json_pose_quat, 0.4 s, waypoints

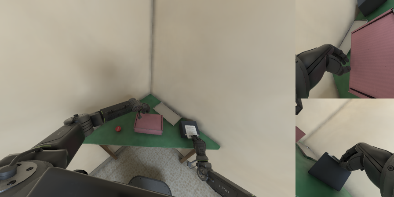R 450 -247 81, 84 12 -53, 52 8 85, 0, tips 13 35 104, 20 45 105, 6 46 106, -8 33 51, -18 33 46. L 576 119 111, 14 15 -98, -65 76 2, 10, tips 13 -28 104, 19 -51 105, 5 -51 104, -8 -34 55, -18 -33 49. Base. Camera 131 15 771, 67 13 -73, 19 -98 0
{"right": {"position": [0.450, -0.247, 0.081], "rotation": [0.318, 0.573, 0.661, 0.366], "gripper": 0.000, "thumb": [0.013, 0.035, 0.104], "index": [0.020, 0.045, 0.105], "middle": [0.006, 0.046, 0.106], "ring": [-0.008, 0.033, 0.051], "little": [-0.018, 0.033, 0.046]}, "left": {"position": [0.576, 0.119, 0.111], "rotation": [0.089, -0.347, 0.933, 0.045], "gripper": 0.010, "thumb": [0.013, -0.028, 0.104], "index": [0.019, -0.051, 0.105], "middle": [0.005, -0.051, 0.104], "ring": [-0.008, -0.034, 0.055], "little": [-0.018, -0.033, 0.049]}, "base": [0.000, 0.000, 0.000]}

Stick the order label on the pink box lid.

{"right": {"position": [0.451, -0.247, 0.091], "rotation": [0.316, 0.573, 0.662, 0.365], "thumb": [0.013, 0.048, 0.099], "index": [0.018, 0.038, 0.102], "middle": [0.005, 0.036, 0.101], "ring": [-0.008, 0.034, 0.048], "little": [-0.018, 0.034, 0.044]}, "left": {"position": [0.575, 0.122, 0.120], "rotation": [0.084, -0.333, 0.939, 0.009], "gripper": 0.012, "thumb": [0.013, -0.026, 0.104], "index": [0.020, -0.052, 0.105], "middle": [0.005, -0.052, 0.106], "ring": [-0.008, -0.034, 0.056], "little": [-0.018, -0.033, 0.051]}}
